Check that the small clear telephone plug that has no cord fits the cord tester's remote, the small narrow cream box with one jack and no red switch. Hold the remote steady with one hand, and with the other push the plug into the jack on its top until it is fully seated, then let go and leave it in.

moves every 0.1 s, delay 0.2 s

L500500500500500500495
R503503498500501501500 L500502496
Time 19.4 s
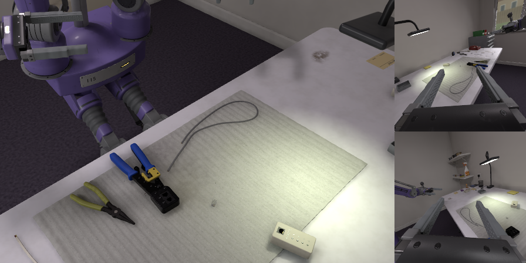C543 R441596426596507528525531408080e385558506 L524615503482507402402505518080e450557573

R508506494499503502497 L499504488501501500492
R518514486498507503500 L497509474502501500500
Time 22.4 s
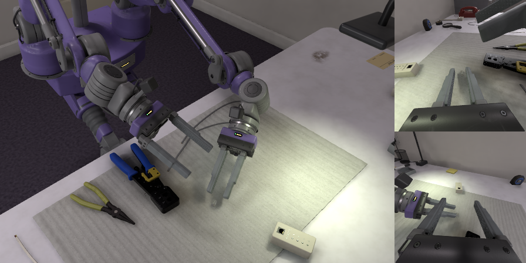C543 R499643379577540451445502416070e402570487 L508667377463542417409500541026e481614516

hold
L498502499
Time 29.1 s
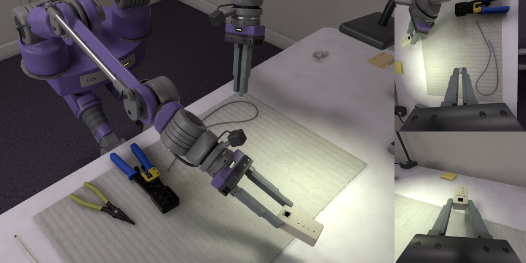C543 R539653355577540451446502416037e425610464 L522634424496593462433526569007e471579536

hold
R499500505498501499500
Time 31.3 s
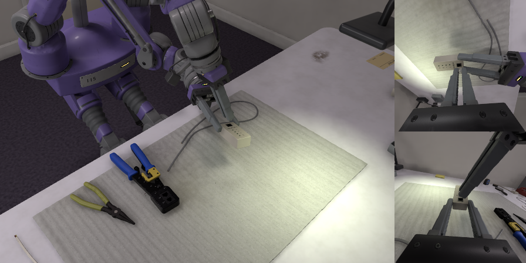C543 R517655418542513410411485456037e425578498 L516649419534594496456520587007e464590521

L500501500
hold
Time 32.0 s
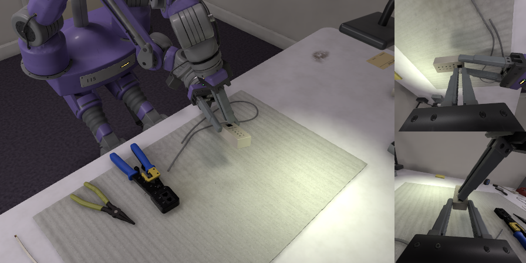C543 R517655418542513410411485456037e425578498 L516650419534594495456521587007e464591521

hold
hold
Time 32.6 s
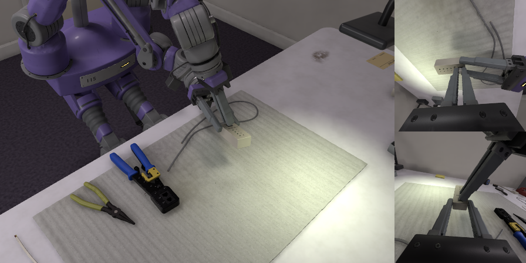C543 R517655418542513410411485456037e425578498 L516651418533594494456521587007e464591520

hold
L500501500
L500501500
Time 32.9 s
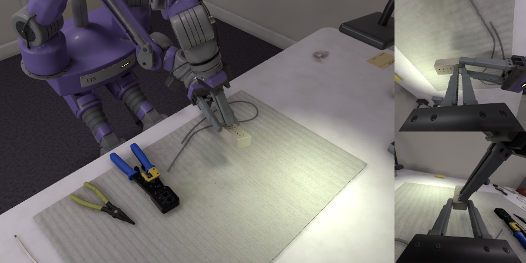C543 R517655418542513410411485456037e425578497 L515651418533594494456521587007e464591520

L500501500
hold
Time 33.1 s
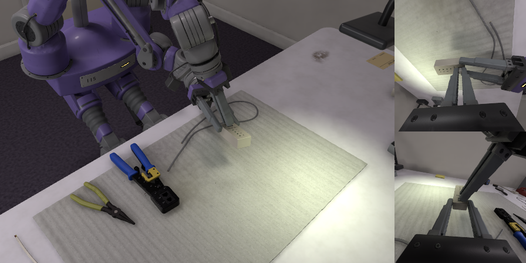C543 R517655418542513410411485456037e425578498 L516651418533594494456521587007e464591520

hold
L500502499
L500503499
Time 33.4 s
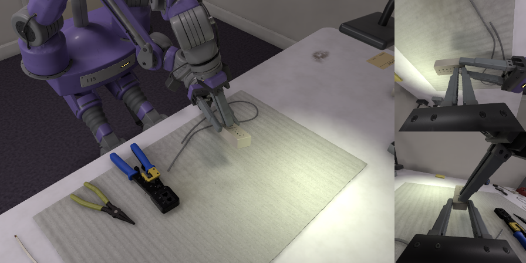C543 R517655418542513410411485456037e425578498 L515652418533594494456521587007e464591520

L500503499
L500501500500500500507
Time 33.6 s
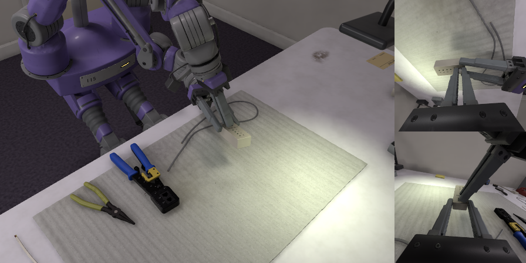C543 R517655418542513410411485456037e425578497 L515652418533594494456521587007e464591520

hold
hold
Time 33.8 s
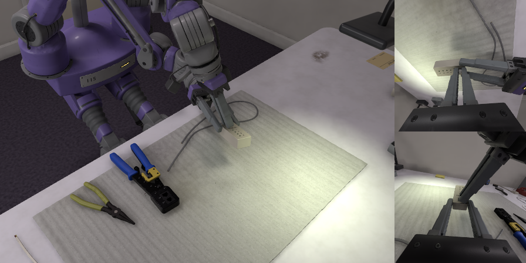C543 R517655418542513410411485456037e425578497 L515652418533594494456521587007e464592520

hold
hold
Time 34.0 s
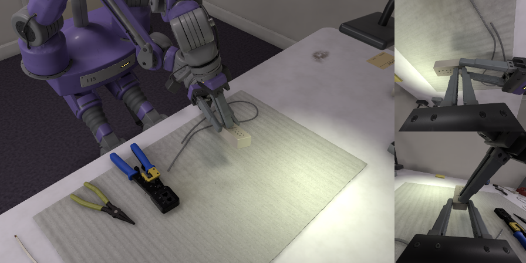C543 R517655418542513410411485456037e425578497 L515652418533594494456521587014e464592520

L500498501
L501496501
L502495502
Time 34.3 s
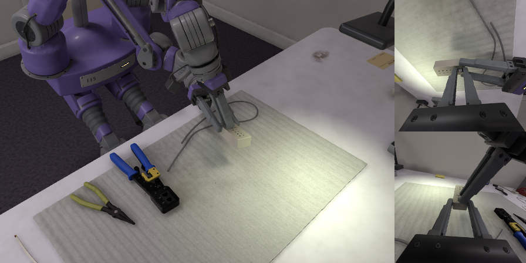C543 R517655418542513410411485456037e425578497 L515652418533594494456521587014e464591520

L504496503
L506497504
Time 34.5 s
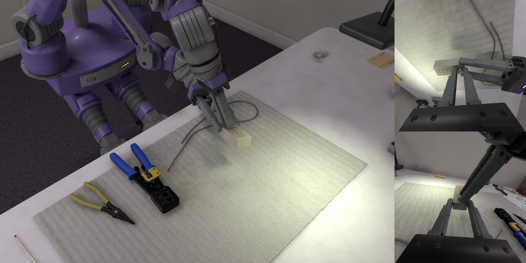C543 R517655418542513410411485456037e425578497 L515652418533594494456521587014e464591520

L507499503
hold
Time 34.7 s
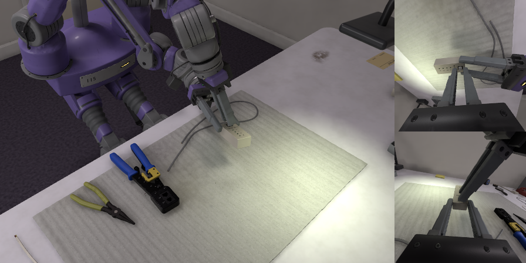C543 R517655418542513410411485456037e425578498 L516651418533594494456521587014e464591521

L501501500
hold
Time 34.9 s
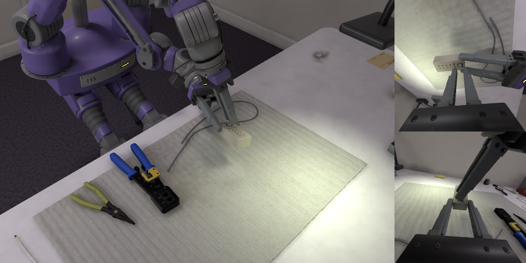C543 R517655418542513410411485456037e425578497 L518650419533594494456521587014e465591521

hold
L500500500500500500486
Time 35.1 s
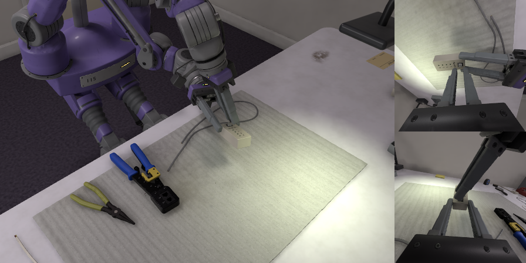C543 R517655418542513410411485456037e425578498 L518651419533594494456521587014e465591521

hold
hold
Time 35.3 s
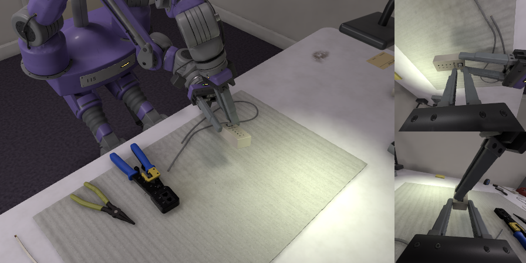C543 R517655418542513410411485456037e425578498 L518651419533594494456521587014e465591521

hold
hold
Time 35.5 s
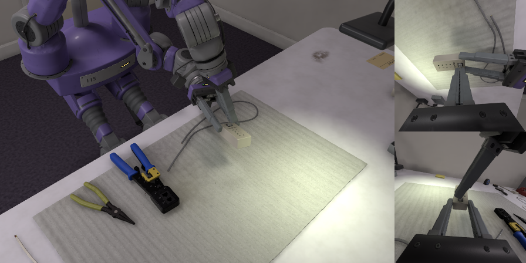C543 R517655418542513410411485456037e425578498 L518651419533594494456521587000e465591521

hold
L500501500
L500503500
L500504499
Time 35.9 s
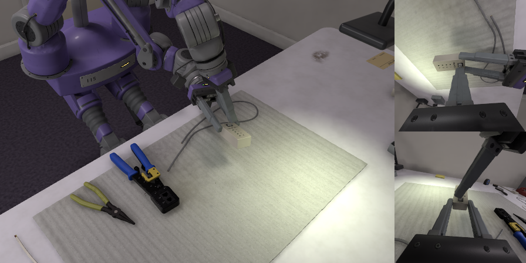C543 R517655418542513410411485456037e425578498 L518651419533594494456521587000e465591521

L500503499
L500502499
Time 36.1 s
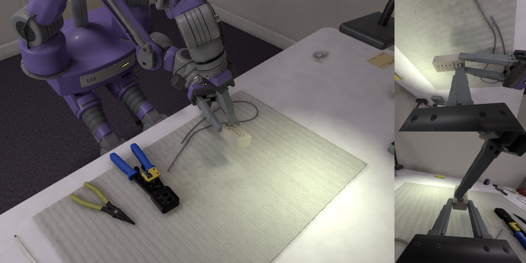C543 R517655418542513410411485456037e425578498 L518651419533594494456521587000e465591521

L500502500
hold
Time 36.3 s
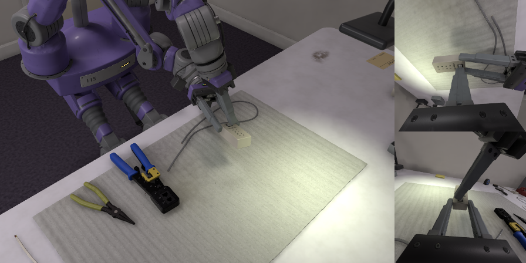C543 R517655418542513410411485456037e425578498 L518652419533594494456521587000e465591521

hold
hold
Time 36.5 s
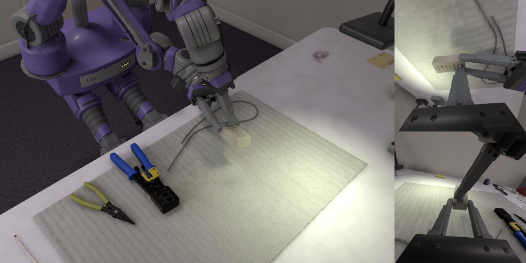C543 R517656418542513410411485456037e425578497 L518652419533594494456521587000e465591521

hold
L500489505
L501476512500500500514
L503466524500500500507
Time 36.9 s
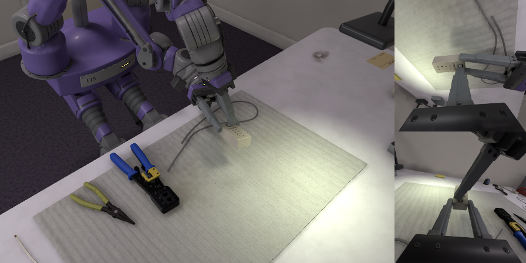C543 R517656418542513410411485456037e425578498 L518652419533594494456521587000e465591521

R500500500 L504462535500500500530
R501500497500499500500 L504462540
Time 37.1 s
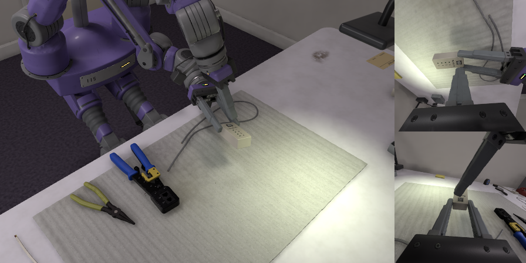C543 R517655418542513410411485456037e425578498 L518647421533594494456521587000e465588523

R503500491500497500500 L504465538500500500540
R506500480500494499500 L503472531500500500540
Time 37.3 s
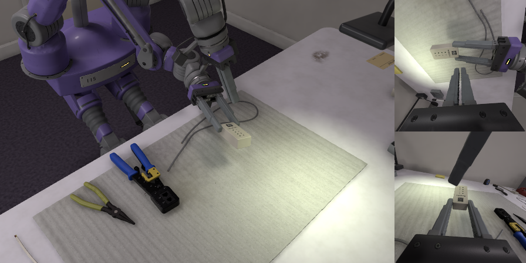C543 R517655418542513410411485456037e425578497 L519639429533594494456521587004e464581530

R510500469501491498500 L503480523
R513500459501488499500 L502490512
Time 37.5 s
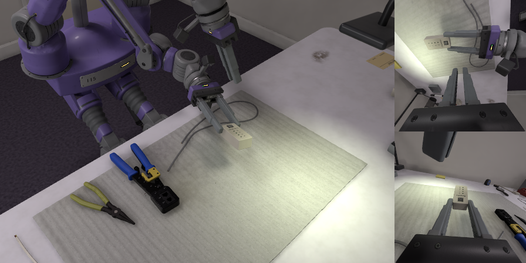C543 R517655417544513411412485455037e425578497 L520632437533594494456521587019e462574537

R515500453502486500500
R515500450503485500500 L500500500
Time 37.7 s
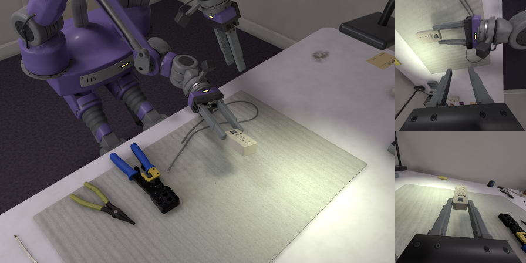C543 R519655410549513414415487449037e424579494 L521627442533594493456521587045e462571542

R515499451504485501500
R515499451505485502500
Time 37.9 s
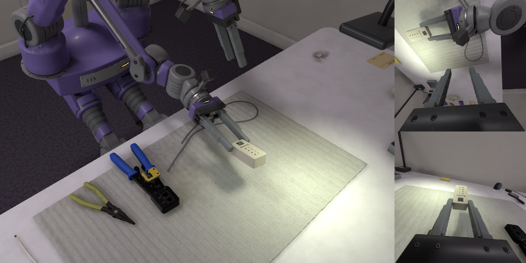C543 R523655400558514420420487441037e423581489 L521626443533594494456521587045e461570543

R515499451506484502500
R515500452508484503500
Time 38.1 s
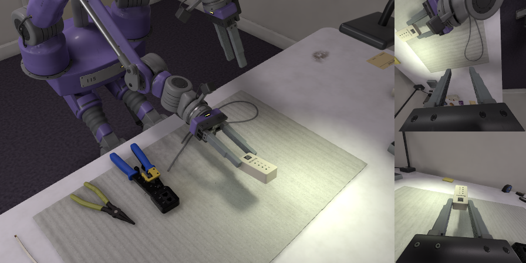C543 R526655389566517427428489432037e422583484 L521626443533594494456521587045e461570543

R515501454509485504500
R513506459509486504500
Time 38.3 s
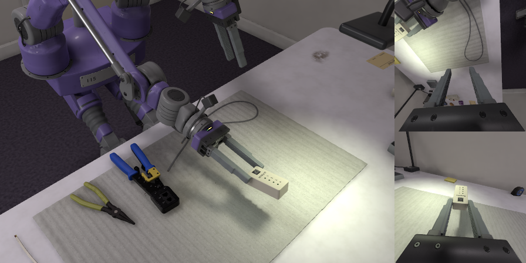C543 R529655379574521436436491424037e421587478 L521626443533594494456521587045e461570543

R510512466508487504500
R506518478505492502500
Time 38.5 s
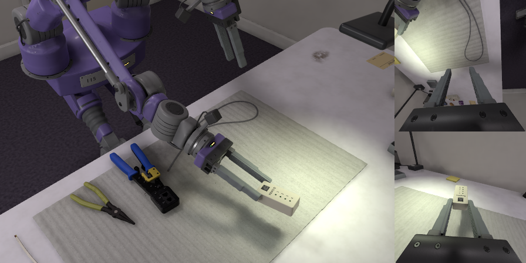C543 R532655369580527446445495417037e421593472 L521626443533594494456521587045e461570543

R503521490502496501500
R502519497
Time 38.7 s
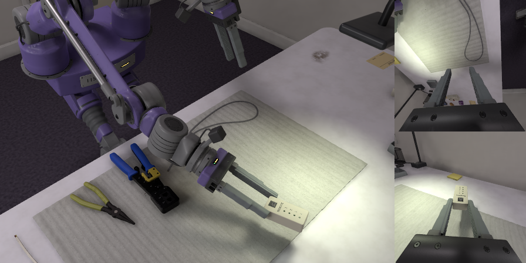C543 R535658361583533456454498411037e422603466 L521626443533594494456521587045e461570543

R500515499500500500500
R500512500
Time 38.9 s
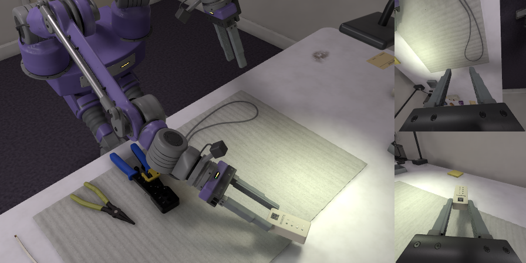C543 R535662358585534459457500410037e423609463 L521626443533594494456521587045e461570543

R500509500
R500506501
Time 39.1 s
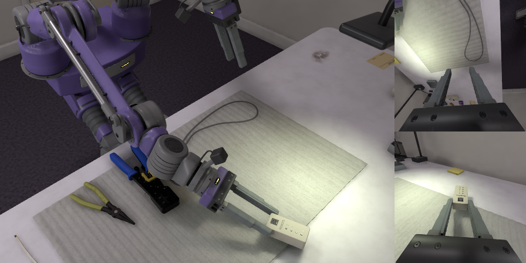C543 R535666358585534459457500410037e423611462 L521626443533594494456521587045e461570543

R500504500
hold
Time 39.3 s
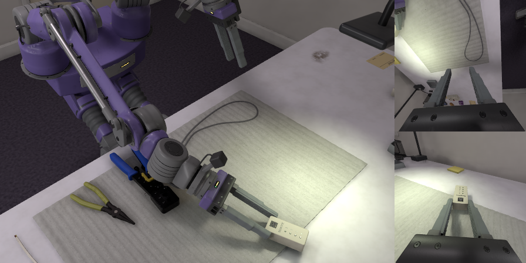C543 R535668358585534459457500410037e423612462 L521626443533594494456521587045e461570543

hold
hold
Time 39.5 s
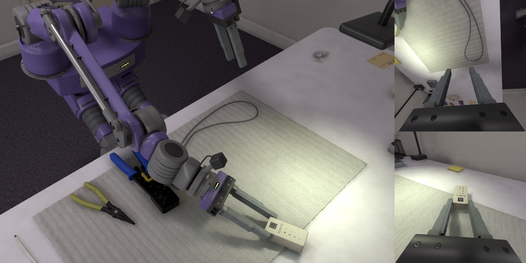C543 R535669358585534459457500410037e423612462 L521626443533594494456521587045e461570543

R500500501500500500523
hold
hold
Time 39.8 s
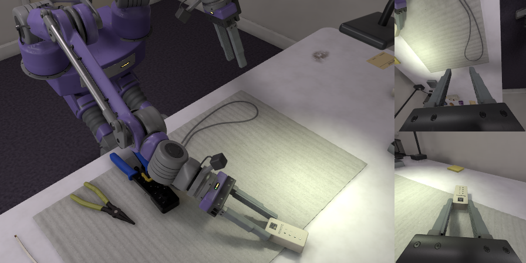C543 R535669358585534459457500410037e423613462 L521626443533594494456521587045e461570543

hold
hold
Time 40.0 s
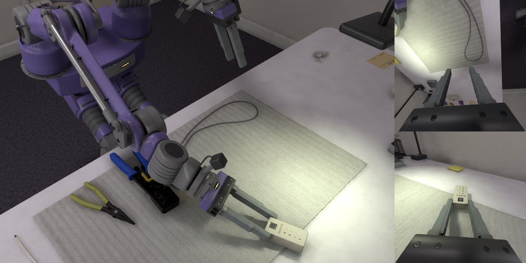C543 R535669358585534459457500410043e423612462 L521626443533594494456521587045e461570543

hold
R498497500
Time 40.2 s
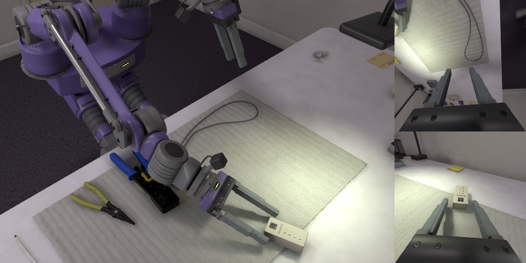C543 R535669358585534459457500410060e423612462 L521626443533594494456521587045e461570543

R495491502
R487482506
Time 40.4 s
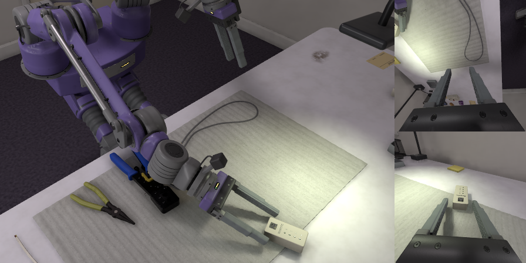C543 R535669358585534459457500410060e423612462 L521626443533594494456521587045e461570543

R478471511
R472466514
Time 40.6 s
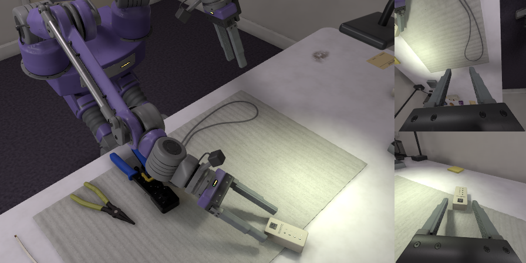C543 R534666359585534459457500410060e423610462 L521626443533594494456521587045e461570543

R470468514
R475475512
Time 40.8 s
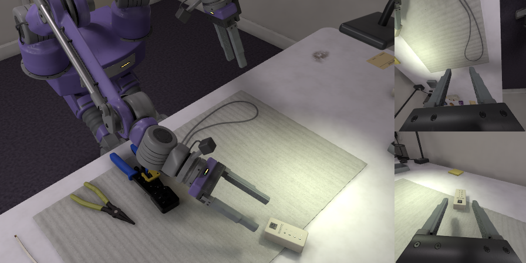C543 R528659362585534459457500410060e420602465 L521626443533594494456521587045e461570543

R483484508
R491491504
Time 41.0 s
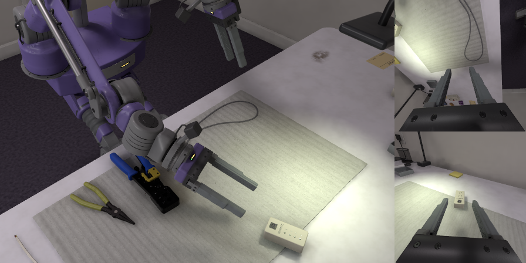C543 R522653365584534459457500410060e416593468 L521626443533594494456521587045e461570543

hold
hold
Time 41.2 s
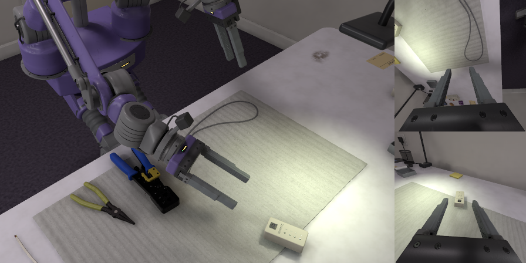C543 R519650366585534459457500410060e414588471 L521626443533594494456521587045e461570543

hold
R500500500
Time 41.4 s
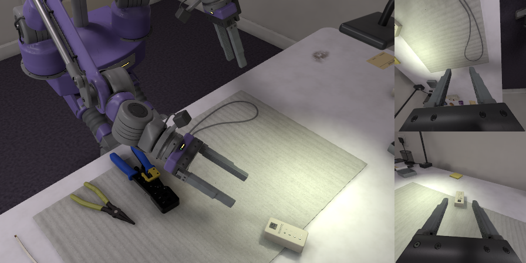C543 R519649367585534459457500410060e413587471 L521626443533594494456521587045e461570543

hold
hold
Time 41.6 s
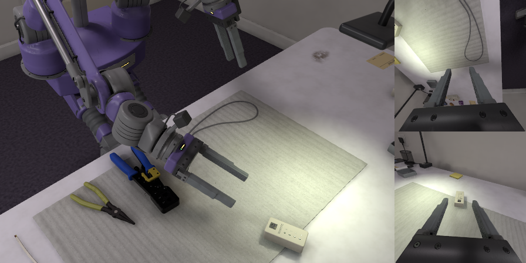C543 R519650366585534459457500410060e413587471 L521626443533594494456521587045e461570543

hold
hold
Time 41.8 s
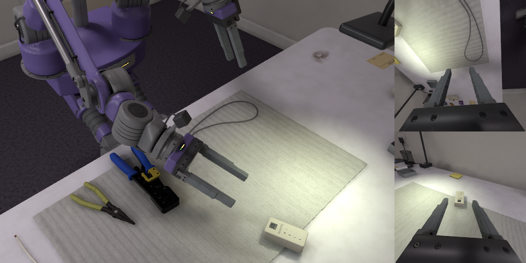C543 R519649366585534459457500410060e413587471 L521626443533594494456521587045e461570543

hold
hold
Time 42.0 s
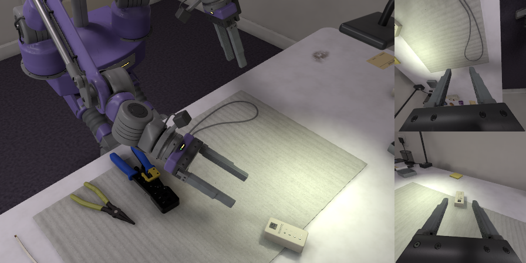C543 R519649366585534459457500410060e413587471 L521626443533594494456521587045e461570543

done
